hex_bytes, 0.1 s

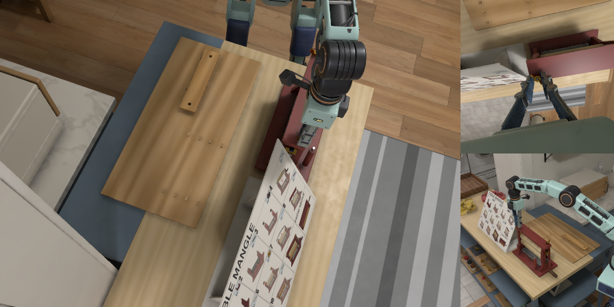R 220 877 450, -1 100 0, 25 0 97, 20. Base. Camera 1108, 5 91 41, 100 -5 0

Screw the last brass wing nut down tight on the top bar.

7FF7FB803802800A6FDC4800800800
